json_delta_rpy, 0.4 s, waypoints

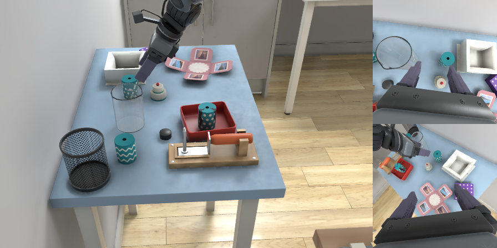R 426 -42 238, 30 51 -80, 77 -63 -12, 94. L 546 189 114, 55 -4 -84, -8 -100 0, 66. Base. Camera 467 1075 612, -3 -79 -62, -100 5 -1

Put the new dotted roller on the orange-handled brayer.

{"right": {"position": {"x": 0.0, "y": -0.2, "z": 0.0}}, "left": {"position": {"x": 54.7, "y": -43.5, "z": -13.2}, "rotation": {"roll": 0.0, "pitch": -1.3, "yaw": -5.2}}}
